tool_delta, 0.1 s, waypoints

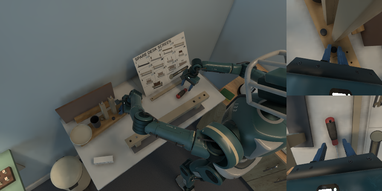R 296 1158 760, -14 98 -13, -70 -1 72, 52. L -147 1172 581, -50 87 -5, -9 0 100, 20. Base. Camera 1220, 0 86 51, 100 0 0

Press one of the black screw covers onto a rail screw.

R500500500500501500500 L500500499500500499480 B500500500
